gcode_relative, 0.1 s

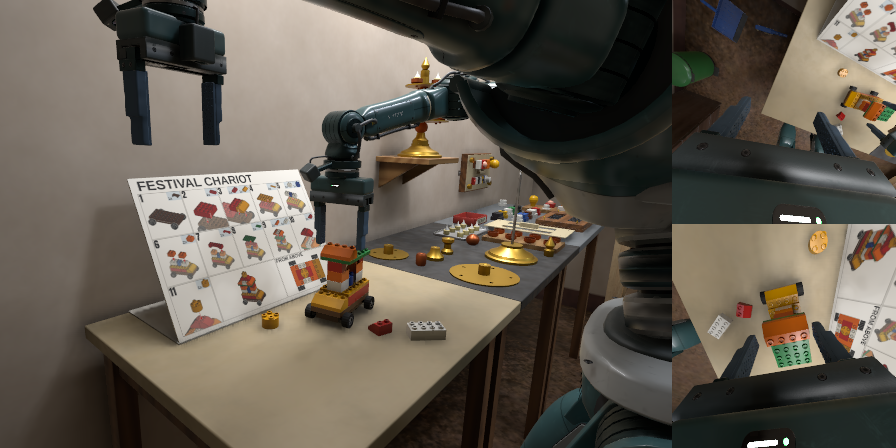R 445 1 155, -1 0 -100, 98 19 0, 75. L 423 332 345, 1 0 -100, 19 -98 0, 88. Base. Camera -24 586 346, 62 -76 -21, -77 -64 3

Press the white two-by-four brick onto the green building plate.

T1 G91 G1 X-22.8 Y-6.0 Z7.0 A0.0 B0.0 C2.6 S75.3
